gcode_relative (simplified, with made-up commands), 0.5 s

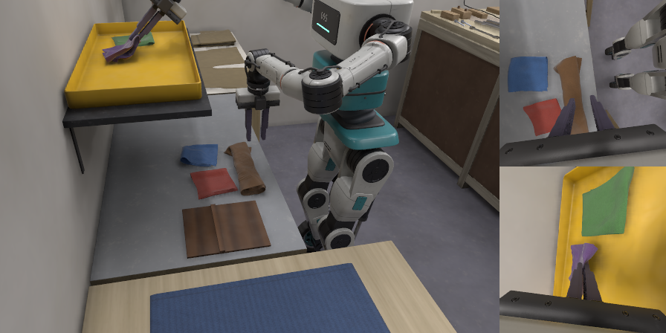R 723 -75 406, 71 2 -70, -70 1 -71, 4. L 380 94 121, 0 -8 -100, -100 2 0, 37. Base. Camera 657 1172 756, -19 -80 -56, -97 22 1

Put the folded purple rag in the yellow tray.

T1 G91 G1 X-17.4 Y-0.3 Z-19.8 A-0.1 B3.9 C-0.4 S3.3
